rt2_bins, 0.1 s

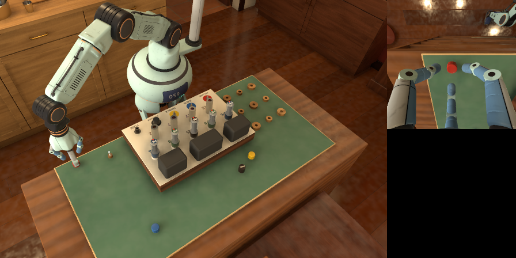R 245 -569 61, 0 0 -100, 50 87 0, 48, tips 0 -32 147, 28 16 147, -27 16 146. Base. Camera 1014 -583 999, -52 38 -77, 57 82 3

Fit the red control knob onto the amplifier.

0 128 128 119 128 128 128 197 128 137 129 120 123 129 136 123 128 128 128 128
